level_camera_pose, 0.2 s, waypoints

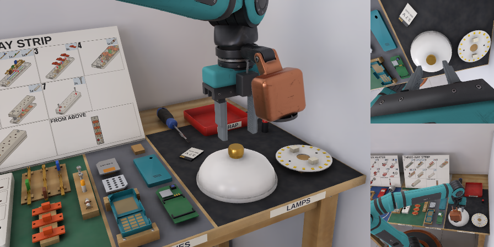R 78 261 566, 1 100 0, 93 -1 36, 50. Camera 369, -3 39 92, 100 7 0
R520565392501600500593499536050

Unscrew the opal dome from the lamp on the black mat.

R519570392500600500598500478050
